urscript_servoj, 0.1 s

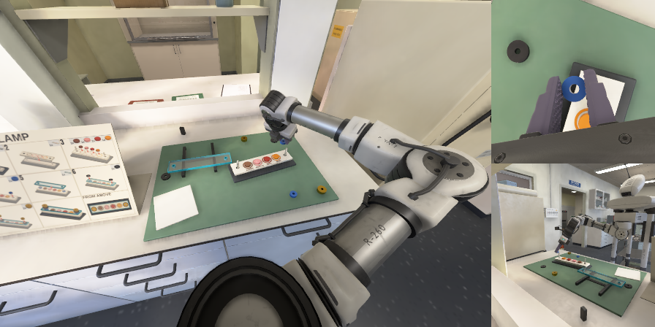R joints 62 106 -89 107 -105 84 86, 802 -129 103, 40 -33 -86, -62 -78 0, 23. Torso joints 624. Base. Head 3 46. Camera 251 4 517, 70 3 -71, 5 -100 0
servoj([1.0777, 1.8565, -1.5470, 1.8710, -1.8359, 1.4637, 1.5089])
rq_move(201)
set_torso([0.624])
set_base([0.000, 0.000, 0.0000])
set_head([0.0474, 0.7953])

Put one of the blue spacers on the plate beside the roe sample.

servoj([1.1560, 1.8526, -1.5316, 1.9461, -1.8314, 1.4464, 1.4817])
rq_move(223)
set_head([0.0500, 0.7949])
